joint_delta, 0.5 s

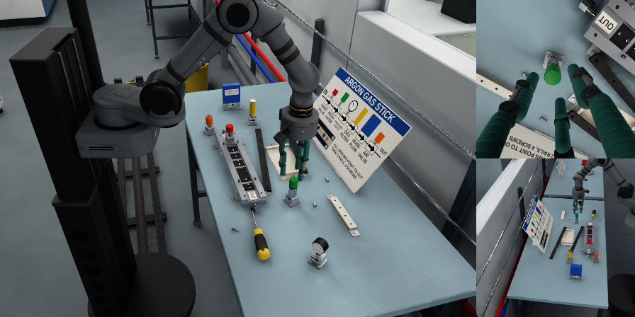R joints 24 -24 35 109 -10 42 -104, 562 -66 124, 0 1 -100, -100 -4 0, 48. Torso joints 816. Base. Camera 404 -993 846, -1 81 -59, 100 1 0

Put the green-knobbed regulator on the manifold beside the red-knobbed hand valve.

R499503514499498481519500 B500500500
